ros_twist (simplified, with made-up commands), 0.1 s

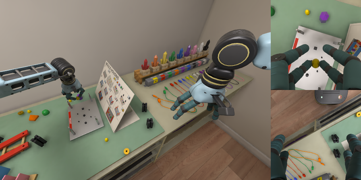R 358 -201 301, 0 0 -100, 0 100 0, 112, tips 19 -66 131, 19 66 131, -19 66 131, -19 -66 131. L 574 356 164, 22 22 -95, 70 -71 0, 24, tips 19 20 131, 19 -20 131, -19 -15 132, -19 15 132. Base. Head 0 43. Camera 137 1 611, 73 1 -68, 1 -100 0

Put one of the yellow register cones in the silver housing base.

right_twist: {linear: {x: 0.000, y: -0.004, z: -0.001}, angular: {x: 0.00, y: 0.00, z: 0.00}}
right_gripper: {position: 0.112}
right_thumb: {thumb_x: 0.000, thumb_y: 0.000, thumb_z: 0.000}
right_index: {index_x: 0.000, index_y: 0.000, index_z: 0.000}
right_middle: {middle_x: 0.000, middle_y: 0.000, middle_z: 0.000}
right_ring: {ring_x: 0.000, ring_y: 0.000, ring_z: 0.000}
left_twist: {linear: {x: -0.036, y: 0.024, z: -0.101}, angular: {x: 0.00, y: 0.00, z: -0.61}}
left_gripper: {position: 0.024}
left_thumb: {thumb_x: 0.000, thumb_y: 0.000, thumb_z: 0.000}
left_index: {index_x: 0.000, index_y: 0.000, index_z: 0.000}
left_middle: {middle_x: 0.000, middle_y: 0.000, middle_z: 0.000}
left_ring: {ring_x: 0.000, ring_y: 0.000, ring_z: 0.000}
cmd_vel: {linear: {x: 0.000, y: 0.000}, angular: {z: 0.00}}
head: {pan: 0.00, tilt: 0.00}
